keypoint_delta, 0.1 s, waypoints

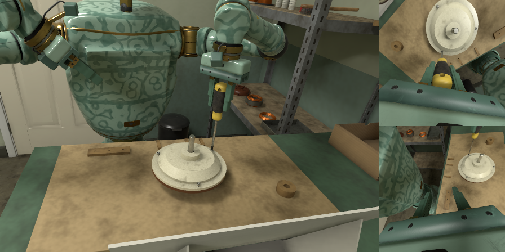R -220 217 611, 58 71 39, 56 0 -83, 50. L 101 261 604, 1 100 0, -82 1 58, 33. Base. Camera 471, 4 48 87, 100 -9 0

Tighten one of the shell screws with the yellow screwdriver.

R501499501498502499497503498 L500500499526501510469501490 B500500500
